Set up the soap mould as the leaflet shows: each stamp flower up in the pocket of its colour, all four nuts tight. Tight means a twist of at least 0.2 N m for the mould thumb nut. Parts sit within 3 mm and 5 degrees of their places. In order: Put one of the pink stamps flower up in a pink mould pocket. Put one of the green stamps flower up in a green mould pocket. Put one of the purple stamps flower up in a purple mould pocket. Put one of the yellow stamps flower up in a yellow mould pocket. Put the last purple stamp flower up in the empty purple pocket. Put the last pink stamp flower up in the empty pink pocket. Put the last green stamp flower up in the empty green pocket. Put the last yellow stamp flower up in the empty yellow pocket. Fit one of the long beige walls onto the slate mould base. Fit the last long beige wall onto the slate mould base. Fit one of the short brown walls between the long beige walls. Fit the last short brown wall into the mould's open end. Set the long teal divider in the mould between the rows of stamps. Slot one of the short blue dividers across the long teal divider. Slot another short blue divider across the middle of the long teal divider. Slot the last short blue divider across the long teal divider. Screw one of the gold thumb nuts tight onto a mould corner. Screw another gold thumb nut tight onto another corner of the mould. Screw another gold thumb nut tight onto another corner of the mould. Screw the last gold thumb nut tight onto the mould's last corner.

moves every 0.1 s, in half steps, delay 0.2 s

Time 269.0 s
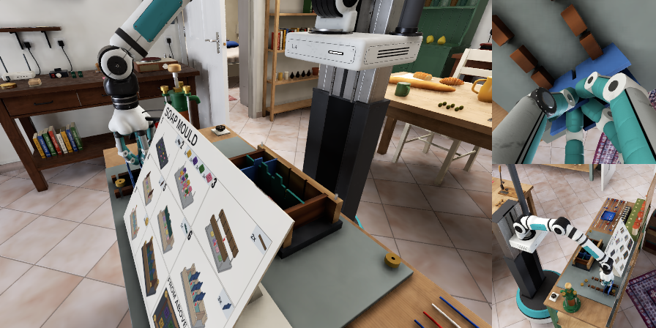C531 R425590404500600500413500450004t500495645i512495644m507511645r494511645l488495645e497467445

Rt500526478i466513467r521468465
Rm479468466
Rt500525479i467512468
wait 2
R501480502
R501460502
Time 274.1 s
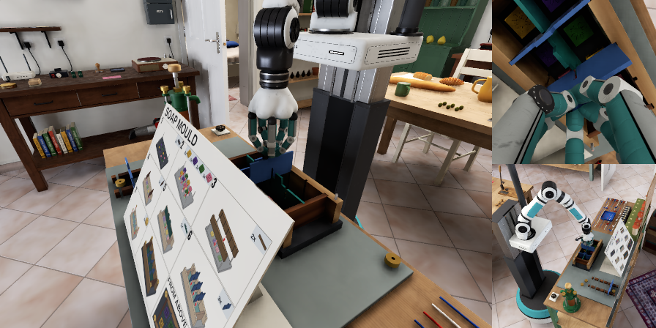C531 R515572381501600497548497413002t500496644i510495643m506509644r494510645l490495644e543426434

R501500502
R501504502
R501508502
R501510502
R501510502
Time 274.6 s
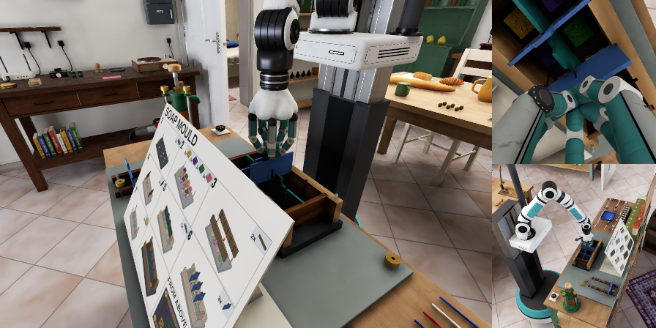C531 R515574381501600497548497413002t500496644i510495643m506509644r494510645l490495644e542427433

R501508502m483466464r515465465
R502508504
R502510504501500502500
R501510502503500501500
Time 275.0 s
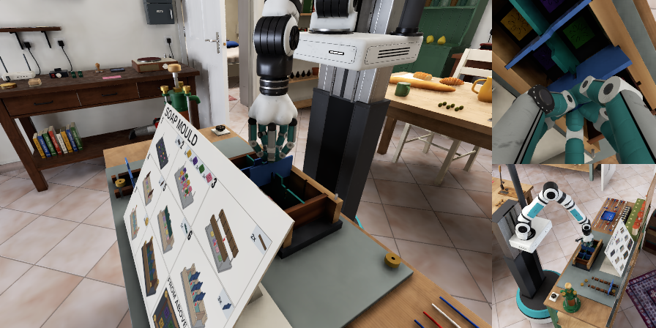C531 R515576381501600497548497413002t500496644i510495643m506509644r494510645l490495644e542428432

R501508502503500501500
R501508502503500501500
R501508502503500503500
R501510502
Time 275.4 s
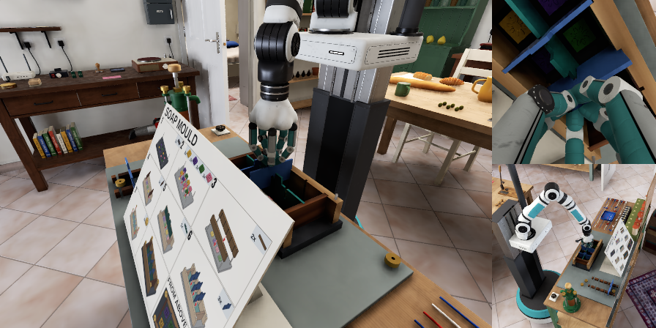C531 R515579381500600499549499413002t500496644i510495643m506509644r494509645l490495644e541430430

R501510502503500503500t501524481r514464466
R501510502506500504500
R503510501506500504500
R503510501506500504500
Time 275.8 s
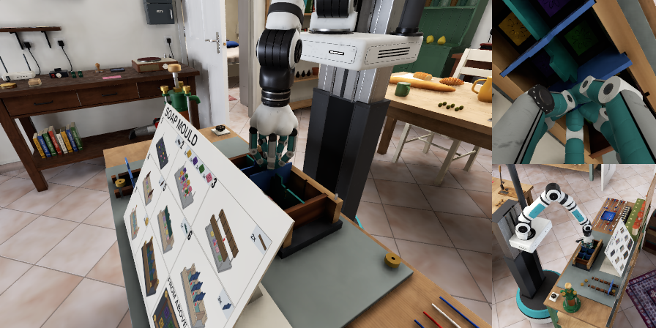C531 R515581380498600503549504413002t500495645i510494643m506509644r494509645l490495644e541432428

R501510502509500505500
R501512502509500505500
R503512501509500505500
R501510502507500506500
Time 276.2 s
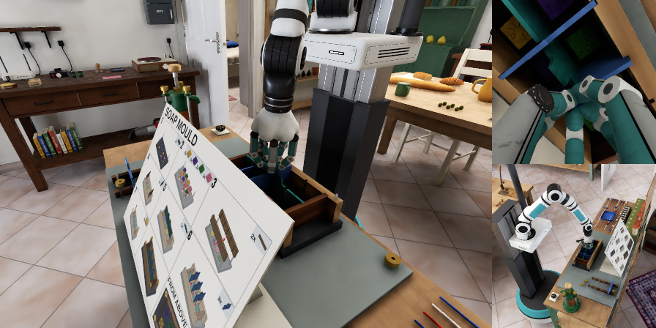C531 R515584380495600508548510413002t500495645i510494644m506509644r494509645l490494645e542435425

R501510502506500504500
Rt501525480m484466465r513464466
hold
hold
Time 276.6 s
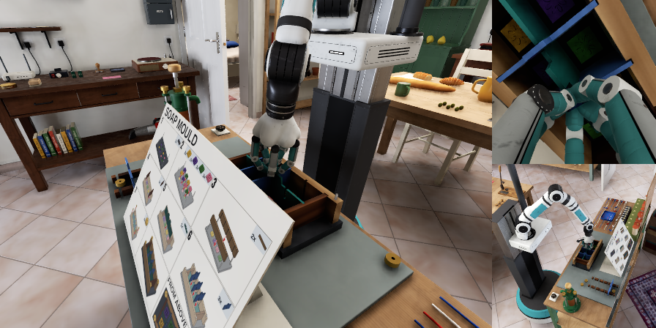C531 R515585380493599511548513413003t500494645i510493644m506509644r494509644l490494645e542437423

R501500502t500517487i476510480m487477479r511474479l525511479
R503500501t500504497i494503496m497493496r502493496l507503496
R504500498t500499500i501500500m500501500r500501500l499500500
R503498497m501501500
Ri500501499r500501500l500501499
R504498498t500500499m500501500r499501500
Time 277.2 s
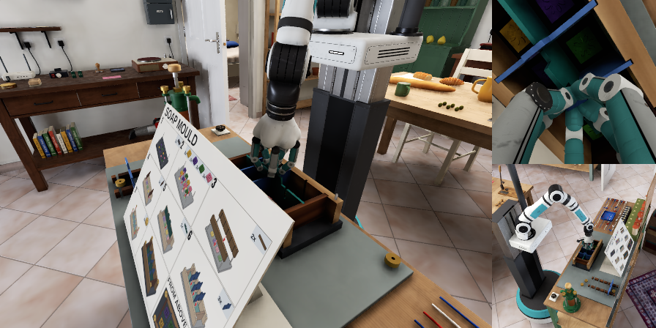C531 R516585380493599512548514413006t500492646i513491645m508510645r493510645l487491646e543437423

Rt500497500i502501499m501503500r498503500l499501499
Rt500491500i505501500m504506501r497505501l497501500
Rt500488500i507502501m505508501r497504501l495502500
Rt500487501i508502502m505509502l495503500
